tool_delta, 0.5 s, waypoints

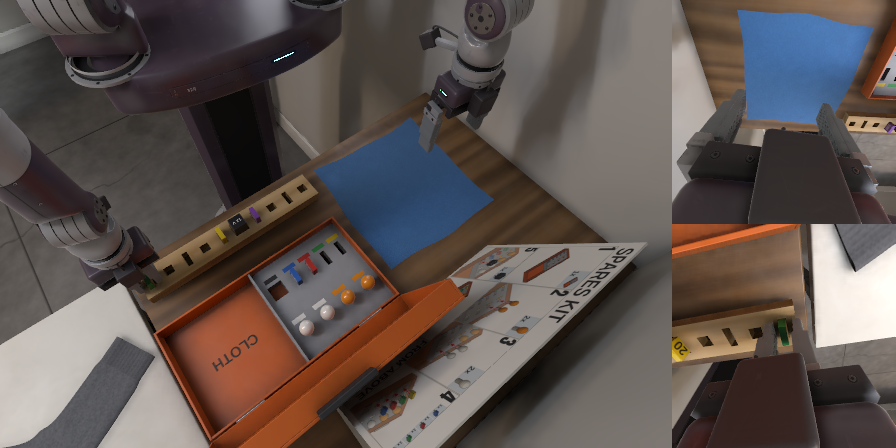R -341 669 249, 0 100 0, -79 0 -61, 23. L 201 518 467, 0 100 0, -87 0 -50, 94. Base. Camera 710, 0 88 48, 100 0 0

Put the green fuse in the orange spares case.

R500500495499499500477 L500500500 B500500500
